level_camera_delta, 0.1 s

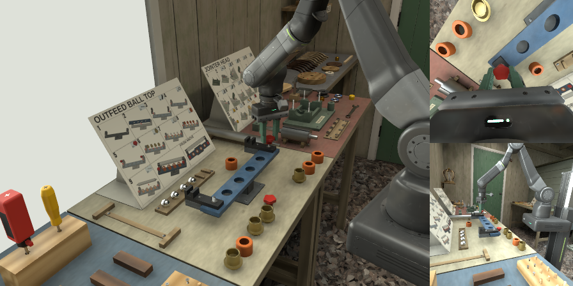R 156 525 1088, 0 100 0, -93 0 -38, 33. Base. Camera 633, -2 44 90, 100 4 0

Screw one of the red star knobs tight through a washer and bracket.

R499508501500542500490
